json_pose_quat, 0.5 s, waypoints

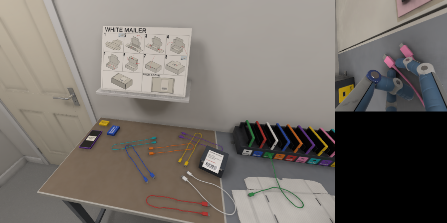R 443 -713 19, 49 -50 -71, -50 51 -70, 25, tips 0 28 102, 15 9 147, -14 9 147. Base. Camera 25 167 719, 79 13 -60, 17 -99 0
{"arm": {"position": [0.443, -0.713, 0.019], "rotation": [0.144, -0.348, 0.857, -0.351], "gripper": 0.025, "thumb": [0.000, 0.028, 0.102], "index": [0.015, 0.009, 0.147], "middle": [-0.014, 0.009, 0.147]}, "base": [0.000, 0.000, 0.000]}

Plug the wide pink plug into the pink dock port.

{"arm": {"position": [0.443, -0.713, 0.015], "rotation": [0.144, -0.349, 0.858, -0.349], "gripper": 0.021, "index": [0.011, 0.008, 0.148], "middle": [-0.014, 0.007, 0.147]}, "base": [0.000, 0.000, 0.001]}
